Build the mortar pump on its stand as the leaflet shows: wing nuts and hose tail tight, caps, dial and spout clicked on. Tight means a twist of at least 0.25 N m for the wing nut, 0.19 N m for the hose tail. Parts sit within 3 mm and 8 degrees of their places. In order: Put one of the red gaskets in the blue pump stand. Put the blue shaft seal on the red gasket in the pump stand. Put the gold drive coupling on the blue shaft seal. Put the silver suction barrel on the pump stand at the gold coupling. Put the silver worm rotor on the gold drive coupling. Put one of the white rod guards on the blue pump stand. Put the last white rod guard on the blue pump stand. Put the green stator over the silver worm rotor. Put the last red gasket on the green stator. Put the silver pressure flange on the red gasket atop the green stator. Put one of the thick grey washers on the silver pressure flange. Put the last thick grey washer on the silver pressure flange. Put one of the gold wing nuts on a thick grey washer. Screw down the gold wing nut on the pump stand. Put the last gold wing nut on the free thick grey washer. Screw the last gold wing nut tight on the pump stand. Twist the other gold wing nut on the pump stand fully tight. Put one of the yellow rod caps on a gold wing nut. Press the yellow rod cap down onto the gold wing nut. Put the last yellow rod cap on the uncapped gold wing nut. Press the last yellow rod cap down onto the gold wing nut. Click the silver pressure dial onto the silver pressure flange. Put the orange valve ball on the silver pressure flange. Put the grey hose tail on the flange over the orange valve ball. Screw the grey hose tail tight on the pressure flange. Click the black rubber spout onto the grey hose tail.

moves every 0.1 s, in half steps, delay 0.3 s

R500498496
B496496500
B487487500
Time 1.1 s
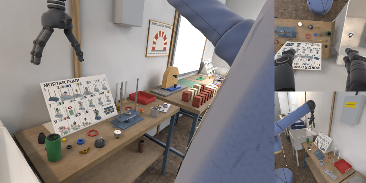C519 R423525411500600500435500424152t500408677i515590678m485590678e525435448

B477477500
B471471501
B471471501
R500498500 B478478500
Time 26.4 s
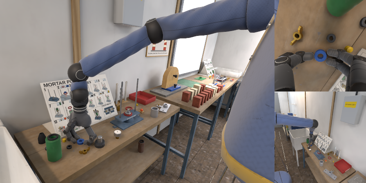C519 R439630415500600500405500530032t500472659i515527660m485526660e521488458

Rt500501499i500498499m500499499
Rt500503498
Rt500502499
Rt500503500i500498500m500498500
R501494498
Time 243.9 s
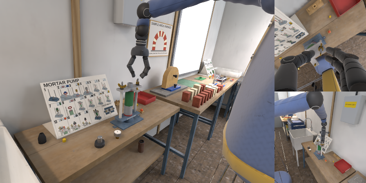C519 R506553490500600500597500522032t500472677i515526678m485526678e605423492

R502520497t500498501i500500501m500501501e499528506
R500520496t500502500i500499500m500498500
R500520496t500496503i500502502m500502502
R499516497t500497502
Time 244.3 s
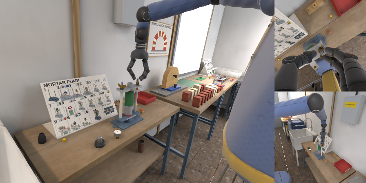C519 R506558490500600500597500522020t500479675i515522676m485521677e605429494

R499510497t500497501
hold
hold
hold
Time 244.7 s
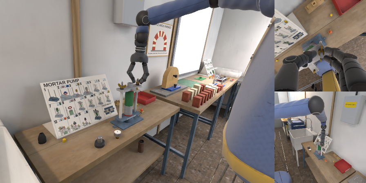C519 R506563490500600500597500522022t500477677i515522678m485522678e604432495

Rt500505500i500495500m500494500
hold
Rt500505500i500495500m500494500
Rt500505500i500495500m500494500
Rt500505500i500495500m500499499
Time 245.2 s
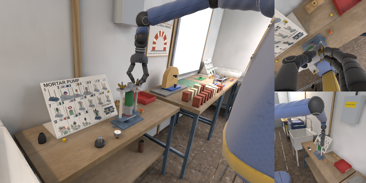C519 R506564490500600501597500522022t500477677i515522678m485521679e604433495

Rt500501500i500498500
R499496497500512500500t500511495i500491496m500489495
R501496498500532500500t500520490i500484493m500481493
R501496498500548500500t500521489i500483492m500480492
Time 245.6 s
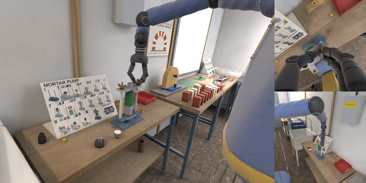C519 R506564490500600501597500522011t500483677i515516679m485516679e604433495

R501496498500554500500t500522489m500479492
R499496497500550500500t500524487i500485493m500476490e501510503
R498496495500544500500t500527486i500486494m500472488
R498496495500540500500t500528484m500469485
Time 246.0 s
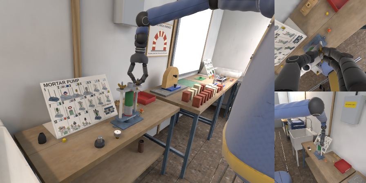C519 R506564491500600500600500502007t500485676i515512677m485516678e605434495

R498496495502538501500i500489495m500468485
R498496495502532501500
R498496495500524500500
R498496495500518500500
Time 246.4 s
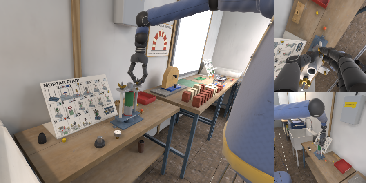C519 R506564491500600500595500469006t500485676i515508675m485519679e606436496

R498496495502516501500
R498496495502516501500
R498496495502516501500
R498496495499516502500
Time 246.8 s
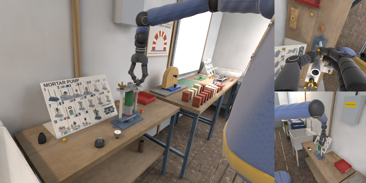C519 R506564491501600500589500454006t500485675i515508675m485519679e606437496

R498496496499516502500i500491496m500467485e500502500
R498496496502516501500
R498496495502516501500
R498496495502516501500m500466484
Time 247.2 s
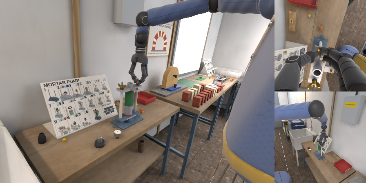C519 R506564492500600500584500446006t500485675i515507675m485519679e607438496

R498496495502516501500
R498496496500516500500
R498496496500516500500
R498496496502516501500
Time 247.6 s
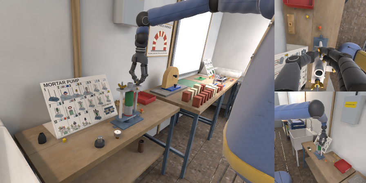C519 R506564492500600500579500438006t500485675i515507675m485520679e607438496

R498496495502516501500i500492496m500464483
R498496496502516501500
R498496496502516501500
R498496496502516501500
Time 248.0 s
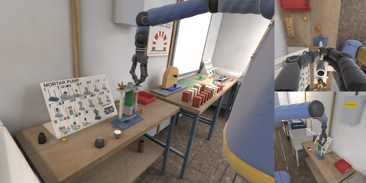C519 R507564492500600500573500432006t500485675i515507675m485520679e607438496

R498496496500518500500
R498496496500518500500i500493497
R498496496502516501500
R498496496502516501500
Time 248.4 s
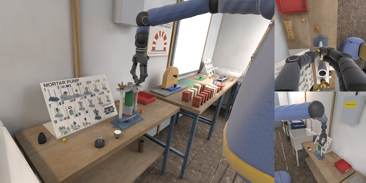C519 R507564492500600500567500425006t500485675i515507675m485520679e607439496

R498496496502518501500
R498496496502518501500
R498496496502516501500i500495498m500464483
R498498496502516501500
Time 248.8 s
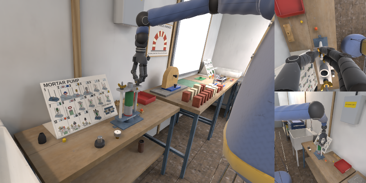C519 R507563492501600500560500420006t500485675i515507675m485521679e607440496

R496498495502516501500i500497499m500461481
R496498495501516503500
R496498495501516503500e500502500
R496498495500522500500t500526486i500499500
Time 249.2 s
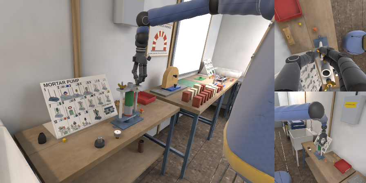C519 R507563492501600500552500414005t500486675i515505675m485522680e608440497

R496498495500532500500i500501501m500463483
R496498495502532501500
hold
hold
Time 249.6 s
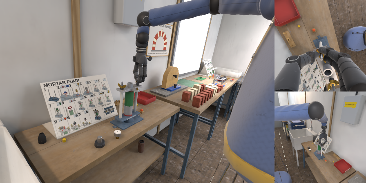C519 R508563492500600500542500409005t500486675i515504675m485523680e608440497

R499496497500498500500m500461482
hold
Rm500458479
R500496496
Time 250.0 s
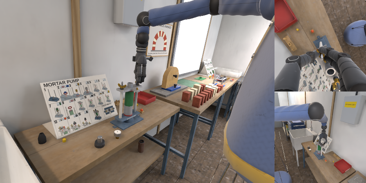C519 R508563492500600500532500405005t500486675i515505675m485524680e608441497

hold
R500496496502488501500t500515494m500475491
R499496495502452501500t500501500m500497500
R497498494500424500500t500499500i500501500m500502500e492490498
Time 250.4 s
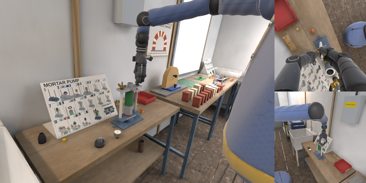C519 R508563492500600500534500406005t500487675i515505675m485523680e609441497

R497498494500414500500t500498499i500502500m500505500
R497498494500428500500t500498499i500502499m500507500
R498498495500462500500t500494500i500509500m500507500
Rt500490500i500516500m500504499
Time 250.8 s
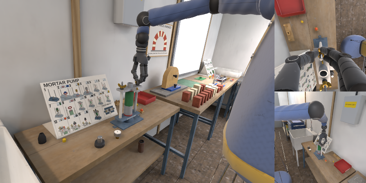C519 R507563492500600500568500427010t500483676i515509677m485522680e608439496

Rt500488501i500517501m500500499
Rt500495501i500509501
Ri500502501
Rm500499499
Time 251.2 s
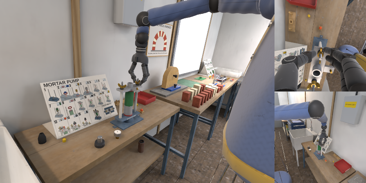C519 R507563492500600500584500446028t500475676i515522677m485529679e607438496

R499488497
R499468497m500499500
R500444500e509472496
R502420505500498500500e513462494
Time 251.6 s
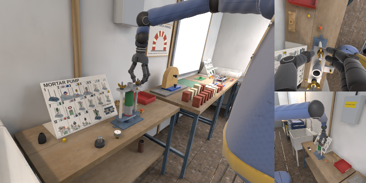C519 R507563492500600500584500446033t500472676i515527678m485527678e607438496

R503434527e512472495
R506492563500496500500
R507542594500496500500
R508566603500496500500
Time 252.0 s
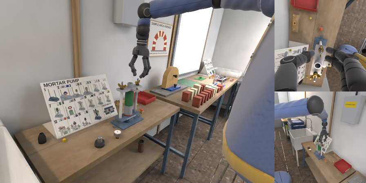C519 R507550493500600500585500447033t500472676i515527678m485527678e610432495

R507570601500494500500
R507568594503494499500e475536504
R509570590504496500500e470538504
R509578586503496502500e468550505
